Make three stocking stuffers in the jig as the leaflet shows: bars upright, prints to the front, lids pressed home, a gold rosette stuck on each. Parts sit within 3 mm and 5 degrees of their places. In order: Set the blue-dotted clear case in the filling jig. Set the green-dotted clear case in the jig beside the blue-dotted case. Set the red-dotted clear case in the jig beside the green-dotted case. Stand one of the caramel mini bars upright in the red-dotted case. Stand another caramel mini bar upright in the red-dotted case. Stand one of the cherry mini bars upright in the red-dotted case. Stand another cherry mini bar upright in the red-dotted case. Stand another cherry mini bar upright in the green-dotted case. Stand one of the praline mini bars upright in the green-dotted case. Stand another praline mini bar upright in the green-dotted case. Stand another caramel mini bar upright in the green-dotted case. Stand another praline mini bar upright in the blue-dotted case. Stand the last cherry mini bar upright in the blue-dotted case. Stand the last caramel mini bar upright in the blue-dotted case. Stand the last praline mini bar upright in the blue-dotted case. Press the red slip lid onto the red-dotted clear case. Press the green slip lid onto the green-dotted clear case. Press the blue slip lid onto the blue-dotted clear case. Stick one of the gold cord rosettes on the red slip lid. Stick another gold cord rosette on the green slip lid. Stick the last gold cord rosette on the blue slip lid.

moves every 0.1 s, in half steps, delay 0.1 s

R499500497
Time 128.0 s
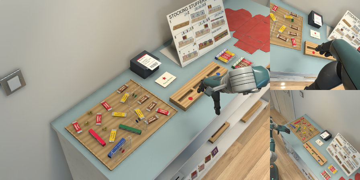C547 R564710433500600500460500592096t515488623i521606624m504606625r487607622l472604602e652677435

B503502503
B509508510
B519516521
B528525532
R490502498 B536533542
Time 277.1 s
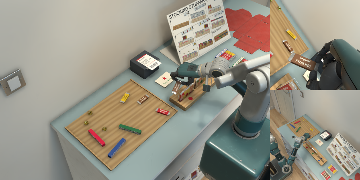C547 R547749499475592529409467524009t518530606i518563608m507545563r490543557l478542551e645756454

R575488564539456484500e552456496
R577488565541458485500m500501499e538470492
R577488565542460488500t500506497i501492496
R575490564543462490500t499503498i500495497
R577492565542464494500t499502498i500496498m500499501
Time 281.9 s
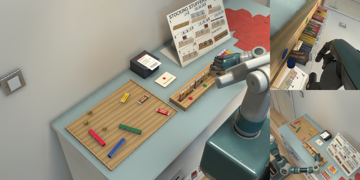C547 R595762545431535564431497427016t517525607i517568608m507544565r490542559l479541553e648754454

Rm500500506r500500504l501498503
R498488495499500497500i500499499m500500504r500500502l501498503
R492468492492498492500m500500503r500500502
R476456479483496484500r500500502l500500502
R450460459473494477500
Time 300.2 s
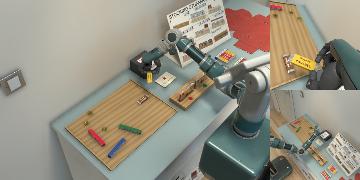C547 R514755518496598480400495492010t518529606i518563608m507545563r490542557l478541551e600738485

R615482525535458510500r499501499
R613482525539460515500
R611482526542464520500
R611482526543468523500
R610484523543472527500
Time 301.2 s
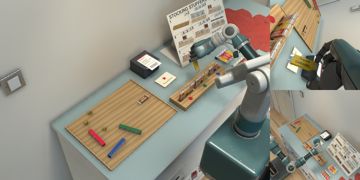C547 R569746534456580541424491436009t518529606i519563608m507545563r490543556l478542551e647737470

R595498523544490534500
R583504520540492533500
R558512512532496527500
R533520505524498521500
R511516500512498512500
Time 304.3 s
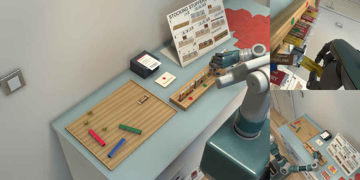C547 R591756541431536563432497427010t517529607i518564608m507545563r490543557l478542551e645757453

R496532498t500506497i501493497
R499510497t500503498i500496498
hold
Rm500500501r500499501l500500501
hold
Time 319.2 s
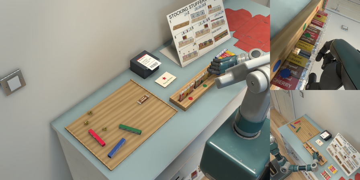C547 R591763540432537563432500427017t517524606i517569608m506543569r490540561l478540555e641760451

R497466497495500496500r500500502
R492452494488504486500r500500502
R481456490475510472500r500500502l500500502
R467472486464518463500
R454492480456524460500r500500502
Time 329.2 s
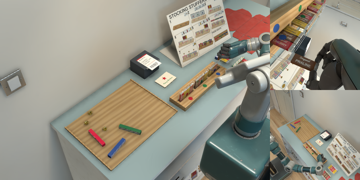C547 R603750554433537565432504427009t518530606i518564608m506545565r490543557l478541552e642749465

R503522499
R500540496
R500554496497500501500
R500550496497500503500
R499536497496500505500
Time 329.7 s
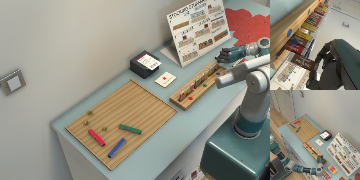C547 R603759554433537564432503427009t519530606i518564608m506545565r490543557l478541552e641751464

R499518497
R500506496
hold
hold
hold
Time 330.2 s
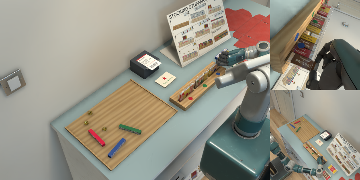C547 R603763554432537564431500427009t519530606i518564608m506545565r490543557l478541552e640752464

R501498498503500499500
hold
R502498496
R502498496501500498500
hold
hold
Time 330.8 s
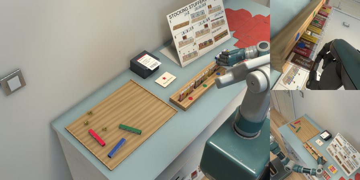C547 R604763554433537564431502427009t519530606i518564608m506545565r490543557l478541552e640752464

hold
Rt499501499i500498499
Rt499500500i500499500
Rt500499500i500501500
Rt500498500i500502500
Rt500497500i500502499
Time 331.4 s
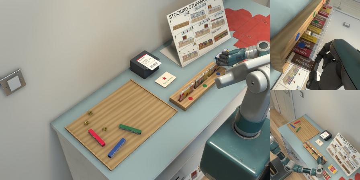C547 R604763554433537564431502427010t518529607i517565608m506545565r490543557l478541552e640752464

Rt500496501i500503500
Rt500497500i500503500m500500502r500499502l500500501
Rt499498500m500499505l500499504
Rm500500506r500497504
Rt499500500m500500505r500497504l500500502
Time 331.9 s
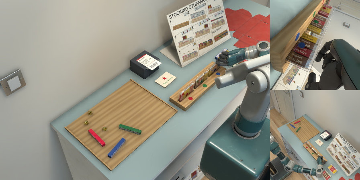C547 R604763554433537564431502427017t518525607i517569608m506544567r490542559l478540554e640752464

R500492496m500500504l501500502
R500480496r500500502
R500466496r500500502
R499454497m500500501l500500502
R499454497r500501502
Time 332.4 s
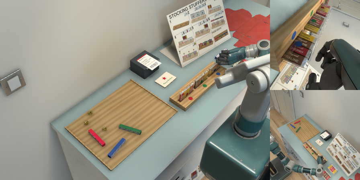C547 R604759554433537564431502427017t517524607i517569608m506544573r490539563l479540557e640751464

R500458496
R500472496l500499501
Rr500501501
Rl501499501
hold
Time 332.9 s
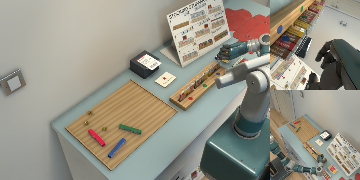C547 R604751554433537564431502427017t517524607i517569608m506544574r490540566l478539559e641749465

hold
Rt500500501i499501502m500500501
Rt501495508i499509510m499500511
Rt500482516i501522516m498511532
Rt500471516i503531513m499541547
Rt500471508i505523506m501555538
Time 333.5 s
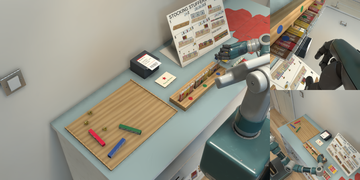C547 R604752554433537564432502427039t518513620i517586623m505548598r490540566l479539560e641749465

Rt498481500i506510500m502549516
Ri504504499m502527502
Rt498497499
hold
R492494492497500497500t499506501i501495500m500493499
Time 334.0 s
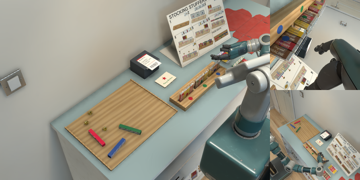C547 R604752554433537564432502427096t516488623i523605625m507606626r490540566l479539560e641749465

R481490483491500490500t500511501i500488501m500488499
R460488467486500483500t500511501i500488501m500489500
R432490449483500480500t500512500i500488500m500488500
R410494436480500476500t500512500i500489500m500488500
R397498426477500473500t500512500i500490500m500488500
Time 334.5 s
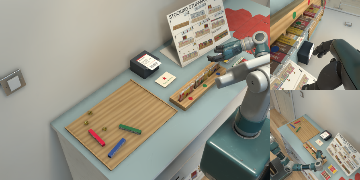C547 R594750547438551560432503427071t515503625i523588626m507590625r490540566l479539560e641751464

R391498423477500473500t500512500i500489500m500488500
R389500420477500473500t500511500i500489500m500488500
R389498420477498473500t500510500i500488500m500488500
R389500420478498475500t500509500i500494500m500495500
R390500422478500475500t500503500i500495500m500495500
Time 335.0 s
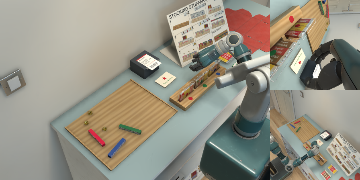C547 R567751527454576547433505426035t515520625i523571626m507571625r490540566l479539560e638752464

R388502422480500476500t500503500
R388502422480500476500m500499500
R388502422479500478500t500507499i500496499m500497499r500500498l500501498e416500534
R388502422480500481500t500502500i500499500m500499500r500499500l500500499e401504527
R386504421480500481500e396504521
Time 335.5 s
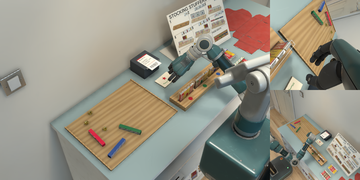C547 R540753507472591532434506425024t515527624i523566625m506567625r490540565l479539559e625749473

R389506420482500481500r500500501l500500501e392502515
R389506420484500482500e390498508
R389506420485500485500e404484511
R389506420485502485500e406482506
R390506421486504487500
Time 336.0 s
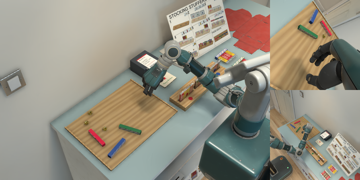C547 R512755487488598518435506425026t515526625i523567626m507567625r490540566l479539560e598749477

R389506420487504490500
R389506418490504493500
R389508418492506494500
R391508419491506496500
R391510419492506499500e422468480
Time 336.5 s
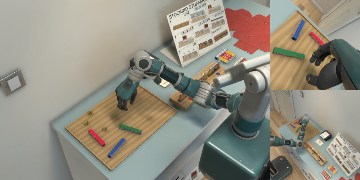C547 R484757467497600508432504427026t515526625i523567626m507567625r490540566l479539560e572746472

R391514419492508499500e428458485
R391518423494510499500e424464470
R399528426494508499500e424480450
R411542434493506501500
R438554452495506502500
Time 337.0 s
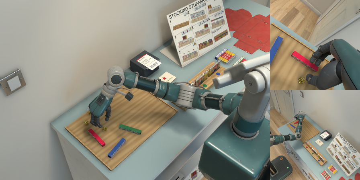C547 R457762447500600502428502431026t515526625i523567626m507567625r490540566l479539560e552738464

R469558476
R492546494
R500524500
hold
hold
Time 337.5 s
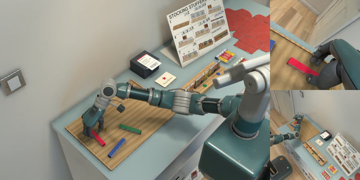C547 R451772443500600500426500433026t515526625i523567626m507567625r490540566l479539560e547740457

hold
hold
R503500499
hold
R503500499
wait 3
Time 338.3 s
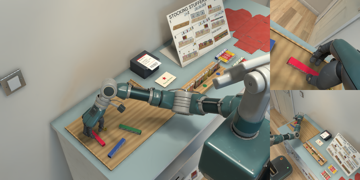C547 R451773443499600500426499433026t515526625i523567626m507567625r490540566l479539560e547740457

R501510494
R501522492499500497500
R501532492
R502532496
R501528498
R501518498
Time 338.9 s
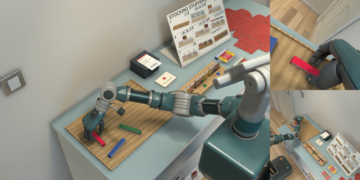C547 R451778442501600499426500433026t515526625i523567626m507567625r490540566l479539560e547742456

hold
R502502496
hold
hold
Rt500504500i500496500m500497500
Rt500506500i500494500m500495500
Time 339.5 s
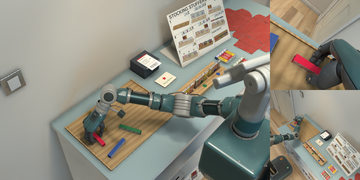C547 R451780442500600499426500433026t515526625i523567626m507567625r490540566l479539560e547743455

Rt500506500i500494500m500495500
Rt500506500i500493500m500495500
Rt500505500i500493500m500495500
Rt500501499i500498499m500497500
Rt501512496i499494497m499496498r500500499l500500499
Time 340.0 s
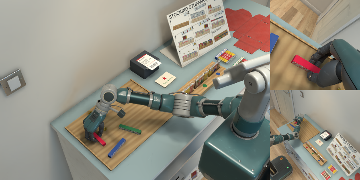C547 R451780442500600499426500433014t515531625i524560627m507561626r490540566l479539560e547743455

Rt502523491i498489495m499492495r500500497l500500497
R501496498t503531487i497486494m499488493l501500497
R501478498500502500500t503529488r500500497
R503454499500506500500i497485494r500500497l501501498
R518428508502514501500l500500498
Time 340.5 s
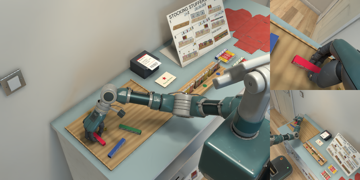C547 R451779442501600499426500433011t515533624i523559625m506560625r490540563l479539557e547743455

R539416521502524501500r500500497l500500498
R570424539500534500500r500500497l500500498
R594444551498540499500
R610464558498544499500r500501497l500501498
R613474561500546500500
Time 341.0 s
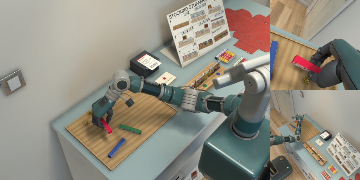C547 R464762449500600499413500451011t515533624i523559625m506560625r491540559l479540554e559745465

R613482561501546498500
R614486559501544498500r499501499l500501499
R614492559499544497500
R615496562499544497500
R615498562499544497500r500502499
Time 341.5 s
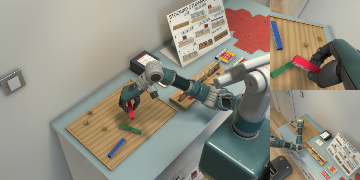C547 R492757465499600500401499489011t515533624i523559625m506560625r490541557l478541552e586751473

R617498563501544498500
R615498562501546498500
R615496562501546498500
R614496564501544498500
R614496564501544498500
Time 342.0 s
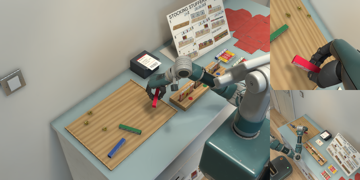C547 R521756482499600499404500528011t515533624i523559625m506560625r490543556l478542551e615751475

R615496562501544498500e607474478
R613494561501544498500e599474473
R606490558501542498500e586474472
R592488550501536498500e568478473
R558506531501522498500
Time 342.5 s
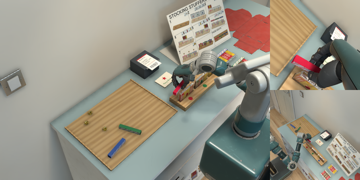C547 R550755498500600500421500561011t515533624i523559625m506560625r490543556l478542551e641744470

R525524513501510498500
R504524502
R499510497
hold
R500500496
